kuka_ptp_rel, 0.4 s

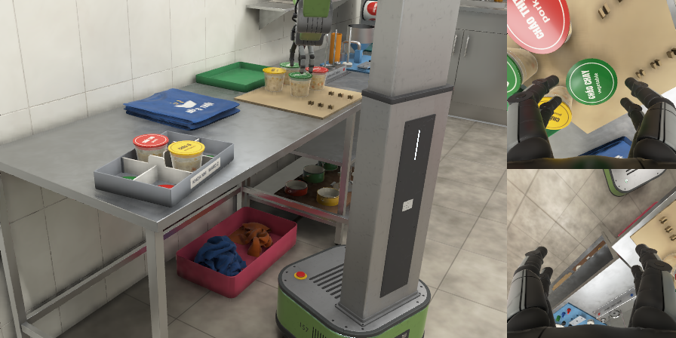R joints 55 -27 94 51 106 164 -15, 296 -510 209, 0 0 -100, 40 91 0, 126, tips 18 -74 147, 18 74 147, -18 74 147, -18 -74 147. L joints -38 28 27 54 126 139 143, 503 -135 125, 0 0 -100, -93 36 0, 98, tips 18 57 147, 18 -57 147, -18 -57 147, -18 57 147. Torso joints 746. Base. Camera -1074 1273 610, 73 -55 -40, -59 -81 2

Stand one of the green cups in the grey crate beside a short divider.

R: PTP_REL {A1 0.01, A2 -0.12, A3 0.05, A4 0.09, A5 0.00, A6 0.00, A7 0.00}
L: PTP_REL {A1 0.32, A2 0.59, A3 -5.86, A4 1.01, A5 6.28, A6 -8.43, A7 5.63}
L: GRIP(98.3)
